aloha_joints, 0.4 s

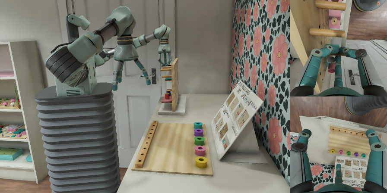R joints 143 77 -106 118 -128 156 103, 304 -410 351, 0 0 -100, 57 82 0, 142, tips 0 -82 147, 71 41 147, -71 41 147. L joints 107 41 -86 68 149 -139 99, 575 331 311, 0 0 -100, -95 -31 0, 11, tips 0 10 144, 9 -3 143, -17 -11 148. Torso joints 397. Base. Camera 313 -1289 530, 6 96 -26, 100 -8 -5
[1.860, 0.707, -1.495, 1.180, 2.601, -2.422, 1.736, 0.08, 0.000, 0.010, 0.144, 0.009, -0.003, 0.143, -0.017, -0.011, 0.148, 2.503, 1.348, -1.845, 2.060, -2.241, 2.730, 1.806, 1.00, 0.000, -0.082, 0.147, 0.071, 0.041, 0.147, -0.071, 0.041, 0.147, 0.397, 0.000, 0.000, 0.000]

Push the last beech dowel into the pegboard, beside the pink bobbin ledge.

[1.856, 0.689, -1.492, 1.148, 2.593, -2.424, 1.722, 0.00, 0.000, 0.007, 0.143, 0.005, -0.006, 0.142, -0.004, -0.003, 0.142, 2.503, 1.348, -1.845, 2.060, -2.241, 2.730, 1.806, 1.00, 0.000, -0.082, 0.147, 0.071, 0.041, 0.147, -0.071, 0.041, 0.147, 0.397, 0.000, 0.000, 0.000]
